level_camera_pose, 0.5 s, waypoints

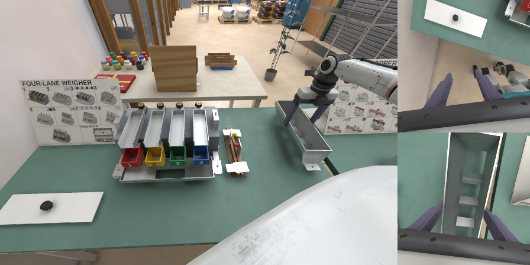R 451 469 509, 0 100 -1, 100 0 -3, 100. L -413 270 -11, 0 100 0, 89 0 46, 61. Base. Head -27 46. Camera 1361, 0 72 69, 100 0 0
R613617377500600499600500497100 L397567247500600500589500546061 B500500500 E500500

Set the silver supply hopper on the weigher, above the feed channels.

R610569377500600500600500495092 L397568247500600500589500546061
